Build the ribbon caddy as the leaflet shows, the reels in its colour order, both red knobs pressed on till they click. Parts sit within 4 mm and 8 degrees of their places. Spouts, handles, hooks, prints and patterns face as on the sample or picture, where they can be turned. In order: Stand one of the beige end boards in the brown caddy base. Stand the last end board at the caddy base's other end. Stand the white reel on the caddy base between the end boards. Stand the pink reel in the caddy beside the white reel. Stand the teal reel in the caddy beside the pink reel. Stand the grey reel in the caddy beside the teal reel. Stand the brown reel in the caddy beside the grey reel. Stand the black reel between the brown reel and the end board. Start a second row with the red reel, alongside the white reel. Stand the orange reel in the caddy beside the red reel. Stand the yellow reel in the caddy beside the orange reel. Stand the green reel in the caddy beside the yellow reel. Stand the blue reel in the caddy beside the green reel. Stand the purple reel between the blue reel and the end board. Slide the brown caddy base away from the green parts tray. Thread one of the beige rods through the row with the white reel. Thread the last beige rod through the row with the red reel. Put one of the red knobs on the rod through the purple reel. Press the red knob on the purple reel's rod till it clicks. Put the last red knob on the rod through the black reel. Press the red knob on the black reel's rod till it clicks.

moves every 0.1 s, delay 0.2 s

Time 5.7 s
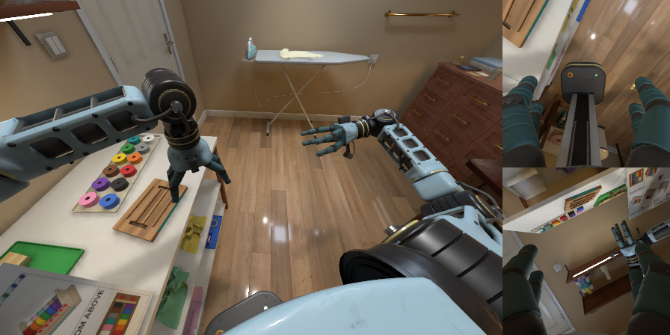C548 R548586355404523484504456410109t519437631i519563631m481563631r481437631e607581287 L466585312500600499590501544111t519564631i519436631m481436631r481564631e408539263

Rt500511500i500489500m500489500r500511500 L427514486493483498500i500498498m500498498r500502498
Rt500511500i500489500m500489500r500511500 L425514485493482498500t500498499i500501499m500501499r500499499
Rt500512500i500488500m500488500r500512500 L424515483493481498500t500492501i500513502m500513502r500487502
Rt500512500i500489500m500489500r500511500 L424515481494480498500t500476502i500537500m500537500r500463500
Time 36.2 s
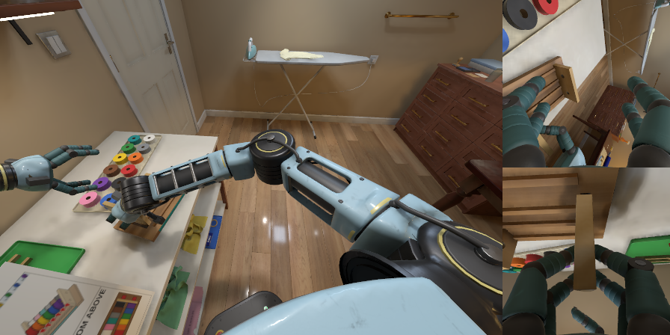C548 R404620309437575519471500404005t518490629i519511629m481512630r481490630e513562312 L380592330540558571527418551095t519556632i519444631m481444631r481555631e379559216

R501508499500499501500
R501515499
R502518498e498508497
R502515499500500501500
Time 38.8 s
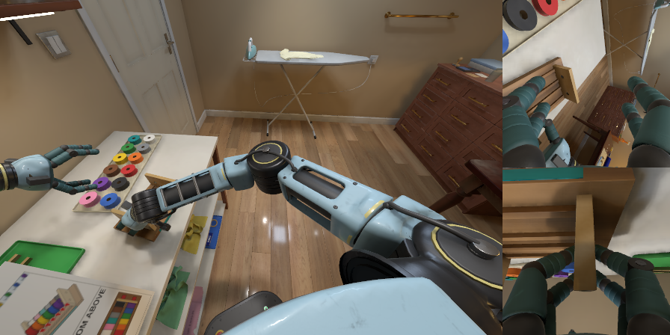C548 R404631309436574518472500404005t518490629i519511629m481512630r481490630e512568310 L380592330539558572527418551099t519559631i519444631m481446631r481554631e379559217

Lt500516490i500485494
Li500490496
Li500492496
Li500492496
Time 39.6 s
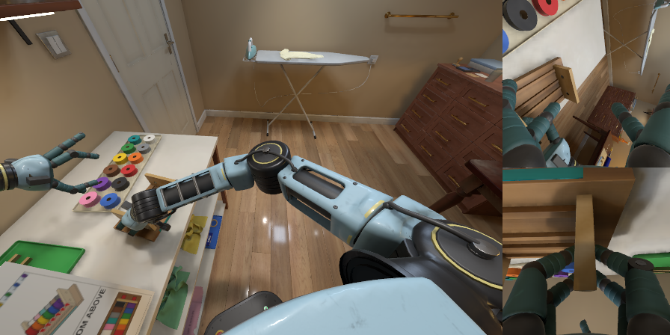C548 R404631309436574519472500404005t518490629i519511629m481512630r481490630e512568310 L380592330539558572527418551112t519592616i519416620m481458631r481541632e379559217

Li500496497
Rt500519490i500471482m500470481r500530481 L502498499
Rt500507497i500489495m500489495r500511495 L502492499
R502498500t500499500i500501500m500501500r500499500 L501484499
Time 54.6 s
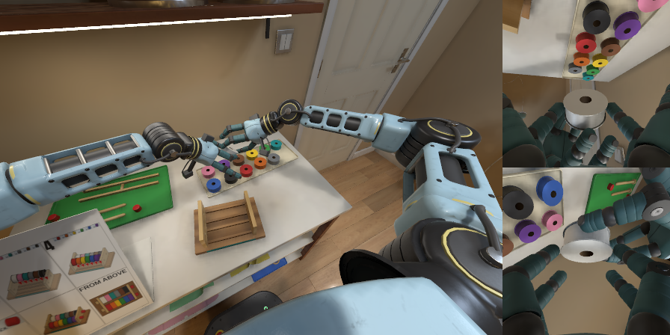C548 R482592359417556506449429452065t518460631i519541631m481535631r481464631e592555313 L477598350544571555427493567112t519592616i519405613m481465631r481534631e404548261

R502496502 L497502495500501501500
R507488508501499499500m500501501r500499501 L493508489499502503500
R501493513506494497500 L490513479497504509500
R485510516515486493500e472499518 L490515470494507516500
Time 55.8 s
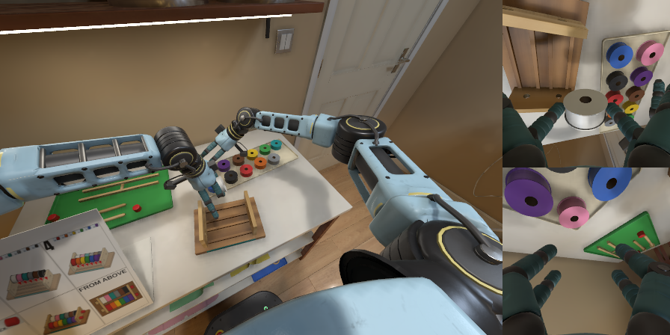C548 R458615369432574501476480405067t518458631i519542631m481541631r481459631e560560325 L469609325510596525460481590112t519592616i519405613m481465631r481534631e407538261

R483517502511491495500 L497503487494507509500
hold
L500500496499501502500
L500500498
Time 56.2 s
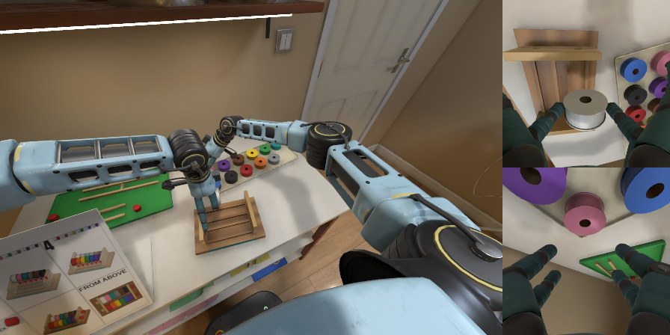C548 R449624371438579504491499400067t518458631i519542631m481541631r481459631e545564324 L467611318497599514474486595112t519592616i519405613m481465631r481534631e412536264

hold
hold
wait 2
L501500499
hold
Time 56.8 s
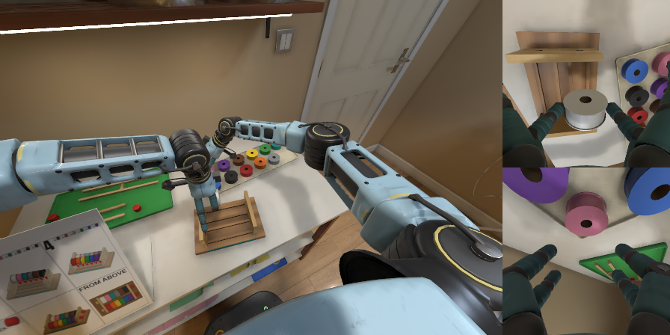C548 R449625371439579505492500400067t518458631i519542631m481541631r481459631e544564324 L467611318496599513474486596112t519592616i519405613m481465631r481534631e412535264

hold
hold
R499508498 L500508499
R499517498 L500518499500499499500
R499522499 L500530499
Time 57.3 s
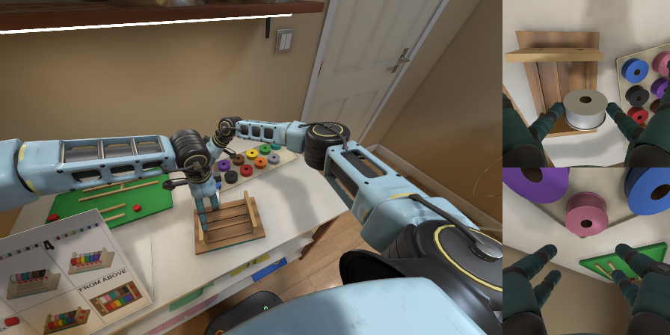C548 R449625371439579505492500400067t518458631i519542631m481541631r481459631e544564324 L467611318496599514474486596112t519592616i519405613m481465631r481534631e412536264

R500522499 L500537499
R501519499 L500537499
R501516498 L500532498
R501510498 L500524498
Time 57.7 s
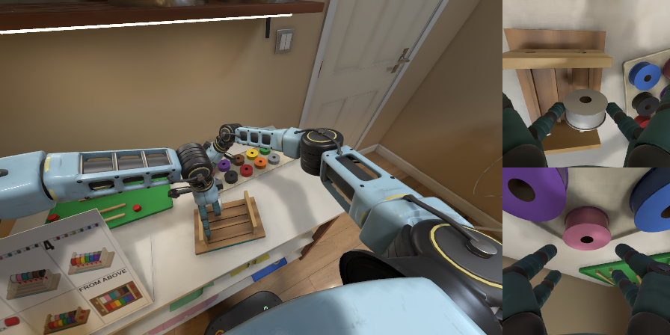C548 R449632371439579505492500400067t518458631i519542631m481541631r481459631e542568323 L467622318497599513473487595112t519592616i519405613m481465631r481534631e413540266

L500517498
L500509499
hold
hold
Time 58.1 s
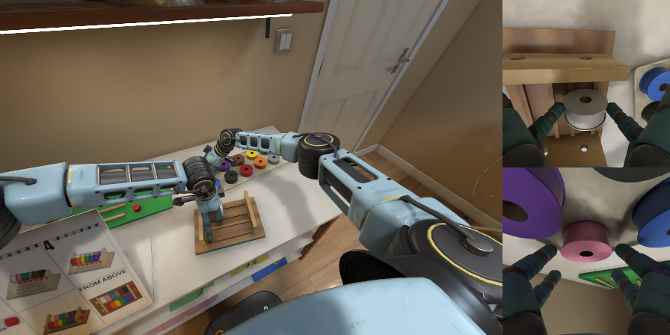C548 R449636371439579505492500400067t518458631i519542631m481541631r481459631e541571322 L467631318497599513473486595112t519592616i519405613m481465631r481534631e414545267

hold
R500499499 Lm500493500r500507500
hold
Lm500493500r500507500
Lm500495500r500506500
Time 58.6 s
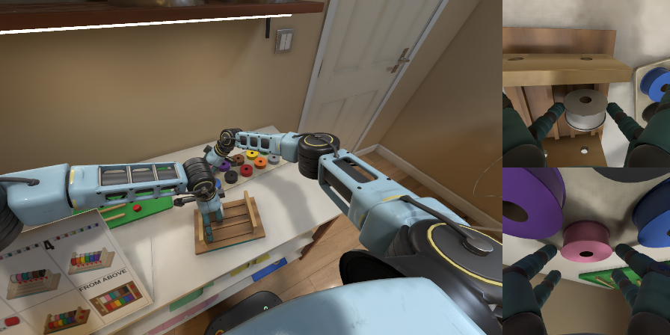C548 R449636371439579505492500400067t518458631i519542631m481541631r481459631e541571322 L467631318497599513473486595112t519592616i519405613m481463631r481536631e414546267

Lm500499500r500503500
Lr500501500
Lm500501500
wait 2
Rt500504500i500496500m500496500r500504500 L500489499
L499478499
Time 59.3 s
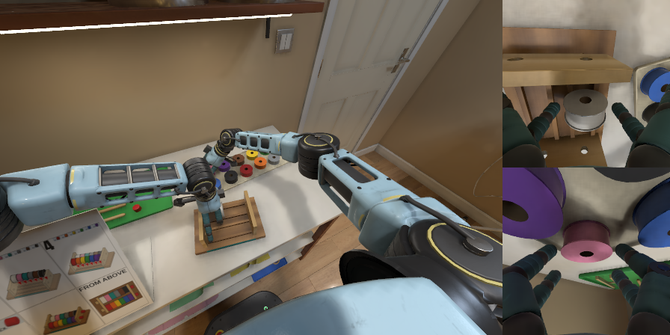C548 R449636371439579505492500400067t518458631i519542631m481541631r481459631e541571322 L467631318497599513473486595112t519592616i519405613m481458631r481542631e414546267

Rt500504500i500495500m500496500r500504500 L497466500503496499500
Rt500505500i500495500m500495500r500505500 L494461501506490498500
Rt500505500i500495500r500505500 L490465503511480496500
R500497498t500501500i500498500m500498500r500502500 L486473506515471494500e485481486
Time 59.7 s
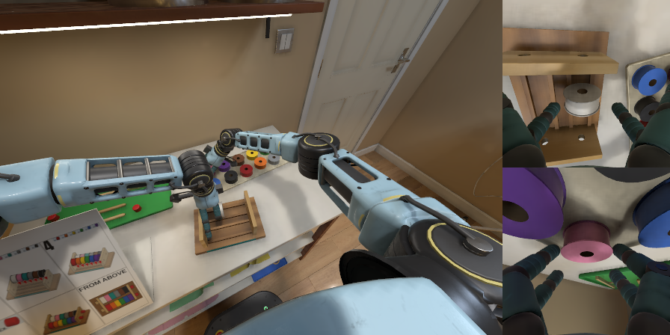C548 R449636371439579505492500400059t518462631i519538631m481538631r481462631e541571322 L467623318497599515471484594112t519592616i519405613m481458631r481542631e413542266

R500490499t500505499i500491499m500492499r500508499 L483479508518466492500e486484486
R501480499500501500500t500509498i500485497m500486497r500513497 L482481510520464491500e488486487
R505470500498502501500t500511498i500482497m500484497r500516497 L484481513521464490500
R510464501494505502500i500484497m500489497r500511497 L486481517522465488500
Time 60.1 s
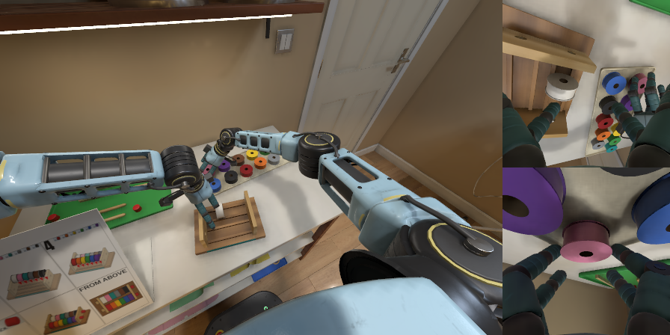C548 R449635371439579505492500400055t518464631i519536631m481534631r481466631e541570322 L463615321496595529444473579112t519592616i519405613m481458631r481542631e407535261

R519463504488509503500i500485498m500496500r500505500 L490482525523468485500
R526465507483513505500t500508499i500488498m500502501r500498501 L496484532524473481500
R532467508479515506500t500506500i500491499m500506502r500494502 L504488542524483478500
R534467508478515507500t500505500i500492499m500507501r500493501 L512492548523495477500e494526503
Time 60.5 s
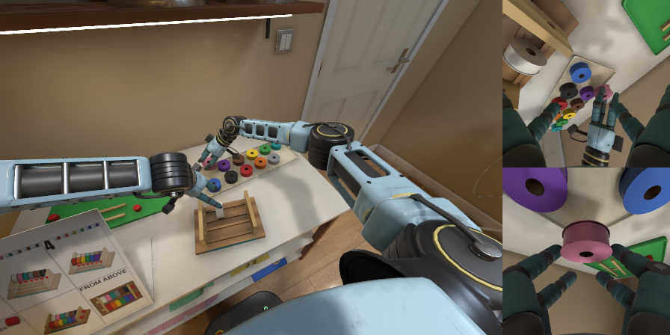C548 R453622372437578503484491402052t518466631i519535631m481520629r481480629e546565325 L457607329492584554412468535112t519592616i519405613m481458631r481542631e404533258

R534467507477515507500t500504500i500493499m500506501r500493501 L519498550519507479500
R533467505477515508500i500494500m500505501 L522502547516515482500e496539504
R530469502478514508500t500504500i500495500r500496501 L521506541513518486500
R526475499481512507500t500503500m500503501 L518509535510516489500
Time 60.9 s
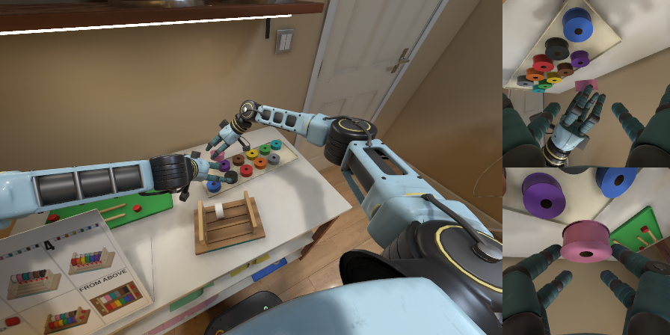C548 R464611375431572496468464412053t518465631i519535631m481527630r481473630e556562325 L461605346508568573404486524112t519592616i519405612m481458631r481542631e402541258

R517487495486508505500m500502500r500498500 L516512531507511493500
R508499493492504503500i500495500m500502500r500498500 L514515527504506496500
R502504493 L511515523
L508513517
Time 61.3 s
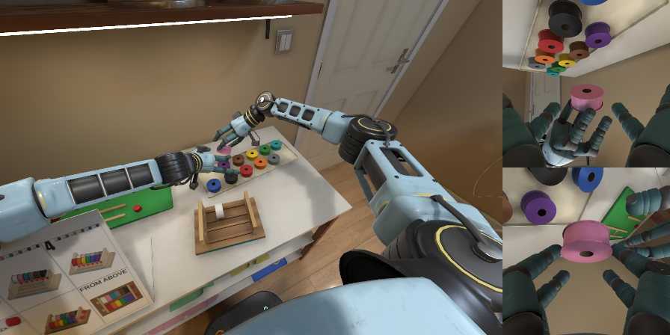C548 R472604375425566491460445427054t518465631i519536631m481530631r481470631e565561324 L468608359528558576408494539112t519592616i519405613m481458631r481542631e404552261

Rt500505500i500492499m500497500r500503500 L504508510
R499499498500500500500t500506499i500490498m500496499r500504499
Rm500495499r500505499
Rt500505499i500492499m500498499r500502500
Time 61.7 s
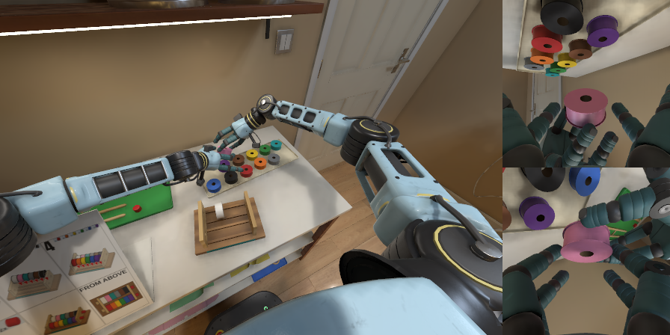C548 R472605374424565490460443428054t518466631i519536632m481530631r481470631e567562323 L471612365530557576409494540112t519592616i519405613m481458631r481542631e410556265

Rt500504499i500493499m500501500r500499500
Ri500494500m500503501r500497501 Lm500507500r500493500
Rt500503500i500495500
Rm500503500r500497500 L500499498m500507500r500493500
Rm500502500r500498500 Lm500506500r500493500
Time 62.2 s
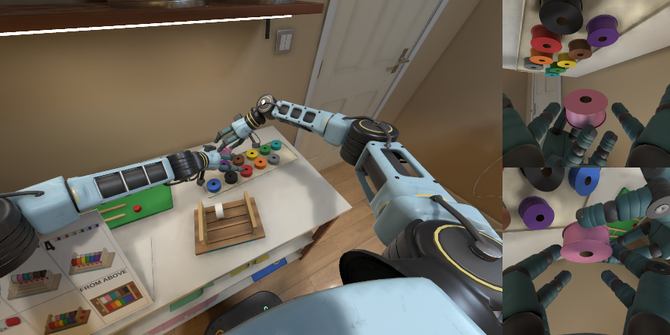C548 R472605374424565490460443428054t518465631i519535631m481528630r481472630e566562324 L471613365530557576409494540112t519592616i519405612m481459631r481541631e410556265

Rt500503500i500495499r500498500 Lm500506500r500493500
Rt500504500i500494499m500499500r500501500 Lm500507499
Rt500506500i500491499m500496500r500504500
Rt500507499i500490499m500495499r500505499 Lr500494499
Rt500506499m500497499
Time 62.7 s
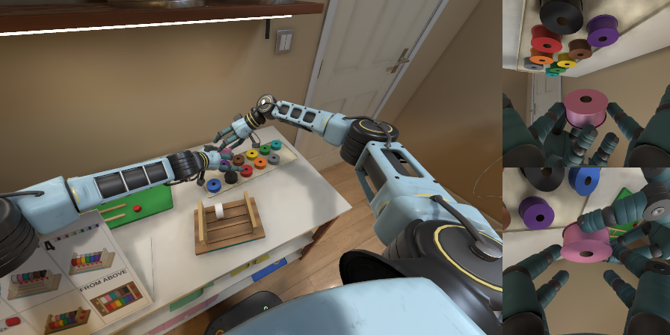C548 R472605374424565490460443428054t518465631i519536631m481530631r481469631e566562324 L471613365530557576409494540112t519592616i519405612m481465631r481535632e410556265

Rt500505499i500492499m500500499r500501500
Rt500504499i500493499m500502500r500498500
Rt500503500i500494500m500503501r500497501
Rm500503501r500497501
Rt500503500i500495500r500497501
Rt500502500i500496500r500498500
Rt500501500i500499500m500499500r500500499
Rt500499500i500501500m500500499
Rt500497500i500503500m500502500r500498500
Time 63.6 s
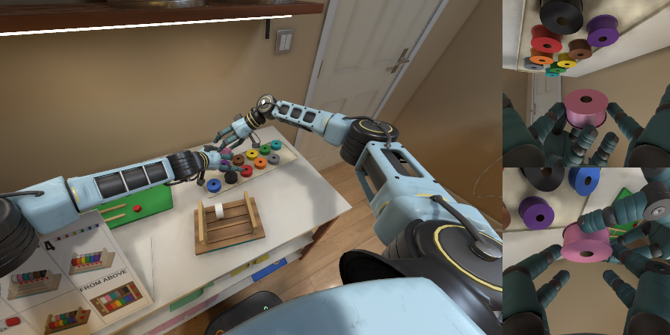C548 R472605374424565490460443428055t518465631i519536632m481529631r481470631e566562324 L471613365530557576409494540112t519592616i519405613m481465631r481535632e410556265

Rt500495500i500505500m500505500r500495500
Rt500492500i500508500m500511501r500488501
Rt500496500i500504500m500510501
Rm500508500
R500498499i500499500 L499500498
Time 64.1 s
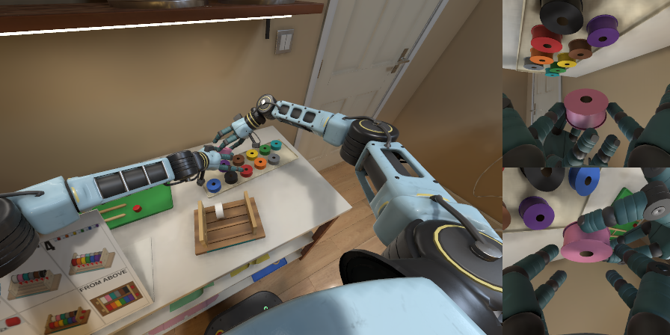C548 R472605374424565490460443428066t518459631i519542632m481535631r481464631e566562324 L471613365530557576409494540112t519592616i519405612m481465631r481535632e410556265

R503491503 L498504492499501502500
R507485509500502499500 L498507484498502505500e496495498
R517485518502507497500 L500504474495503510500
R528491525504512494500 L503497467491505516500e502466500
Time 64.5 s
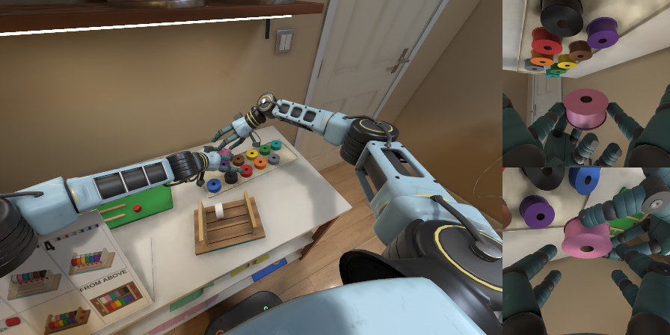C548 R473604375424565490460443428067t518458631i519542632m481541631r481459631e566561324 L470613364530558576409493541112t519592616i519405612m481465631r481535632e410556265

R539502531506519490500 L505493462488507520500e507457501
R546513533506524487500 L505492460487509522500e511455501
R549519534507528486500 L504493459486511522500e512461500
R549522535508529485500 L504494460485513521500e512467499
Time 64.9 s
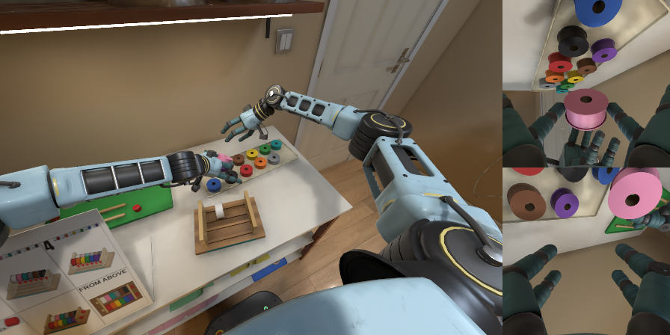C548 R483602385430571505445450433067t518458631i519542632m481541631r481459631e570558323 L471613353522570568414481548112t519592616i519405612m481465631r481535632e409547265

R549523535508529485500 L504495462484515519500e512476500
R549523535508529485500 L503496464484517518500e511482500
R549523535508529485500 L503497466484518517500
R549523535508529485500 L503498467483519516500
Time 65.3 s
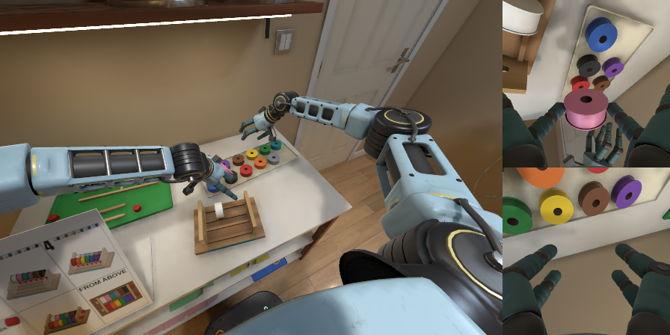C548 R500610399450580533418467454067t518458631i519542632m481541631r481459631e576554322 L473611340513585552429471564112t519592616i519405612m481465631r481535632e413535264

R547522534508528485500 L503499469483519515500
R545521533508527485500e477500507 L503499471483520514500
R539518529507524487500 L503500473484519513500
R532514524506520489500 L502500476486517511500
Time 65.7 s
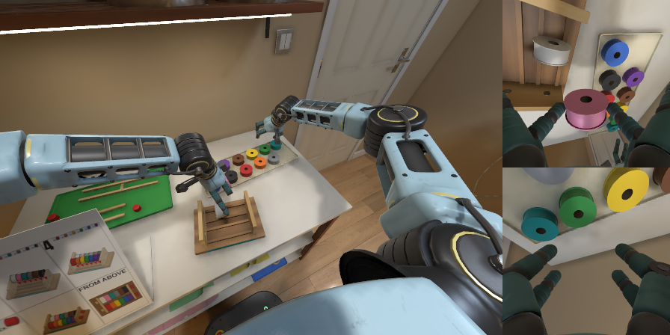C548 R518618412478582553403485483067t518458631i519542632m481541631r481459631e574553322 L473611329505595532451474583112t519592616i519405612m481465631r481535632e415531265

R524511517505515492500 L501500481489513509500
R517508511504511494500 L501500487492509506500
R509504506502506496500 L500500492495506503500
hold
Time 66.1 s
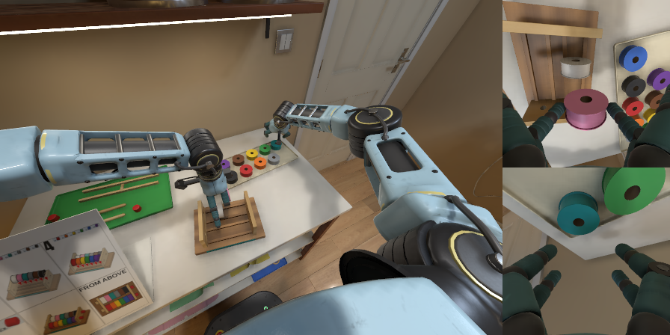C548 R530624421501580560400498505067t518458631i519542632m481541631r481459631e566555324 L474611321497599516471484594112t519592616i519405612m481465631r481535632e419531266

hold
hold
L500499499
hold
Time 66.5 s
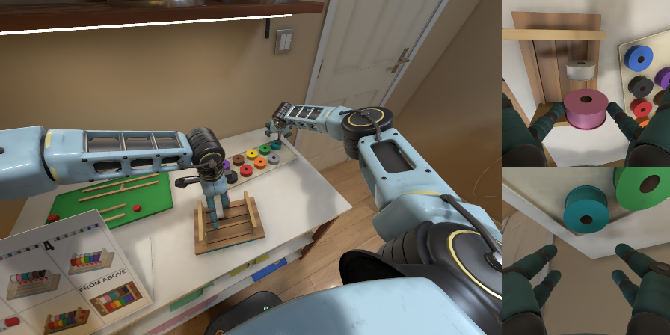C548 R531625422505579561400500508067t518458631i519542632m481541631r481459631e564556325 L474611320496599513475486596112t519592616i519405612m481465631r481535632e420531267

hold
hold
R499499497
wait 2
R500498498
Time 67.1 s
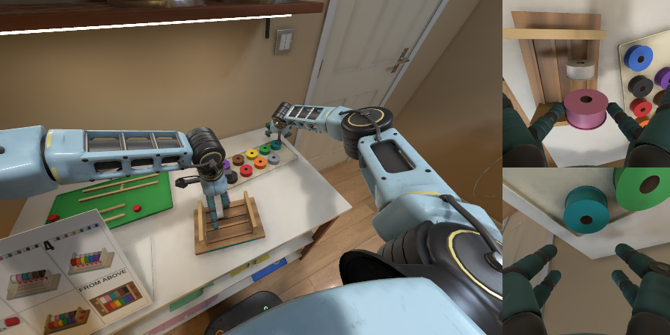C548 R531625422505579561400500508067t518458631i519542632m481541631r481459631e564556325 L474611320496599513475486596112t519592616i519405612m481465631r481535632e420531267

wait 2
R500507498 L499510498
R499515498 L499521498
R499521498 L499533498
R499520499 L499539499
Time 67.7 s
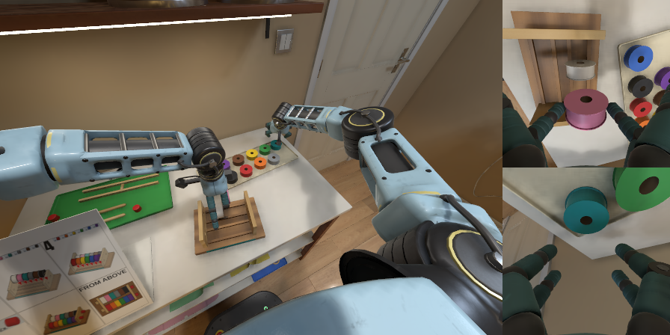C548 R531625422505579561400500508067t518458631i519542632m481541631r481459631e564556325 L474612320496599513475486596112t519592616i519405612m481465631r481535632e420532267

R500519498 L498538498
R500516498 L497533497501500500500
R500510498 L493521496
L488511495
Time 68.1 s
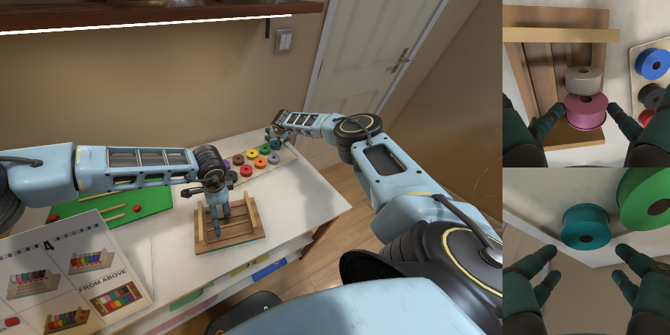C548 R531633422505579561400500508067t518458631i519542632m481541631r481459631e561561325 L474625319496599513475487596112t519592616i519405612m481465631r481535632e421538269

L485503495
L484501495
L487500496
L491501497
